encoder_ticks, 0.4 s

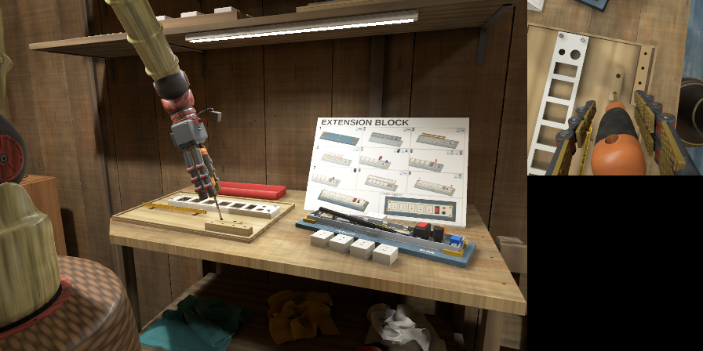R joints -27 6 34 95 -26 47 -74, 541 158 907, 15 -28 -95, -88 -48 0, 58. Torso joints 140. Base. Camera -48 -530 1130, 74 64 -21, 65 -76 -2
1746,2118,2433,3134,1754,2579,1205,58,140,0,0,2048

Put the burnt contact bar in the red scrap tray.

1754,2110,2422,3135,1760,2592,1187,58,140,0,0,2048
